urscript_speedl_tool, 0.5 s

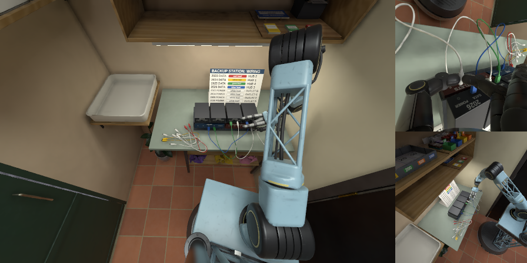R 397 788 540, -49 87 -4, -87 -49 1, 2, tips 0 -14 157, 30 121 160, 0 11 160, -30 126 155. Base. Camera 896, 0 83 55, 100 0 0

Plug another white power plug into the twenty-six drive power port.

speedl(in_tool([-0.005, -0.002, 0.003, -0.01, -0.01, 0.00]), a=5)
rq_move(255)
set_thumb([0.000, 0.000, 0.000])
set_index([0.000, 0.000, 0.000])
set_middle([0.000, 0.000, 0.000])
set_ring([0.000, 0.000, 0.000])
set_base([0.000, 0.000, 0.000])
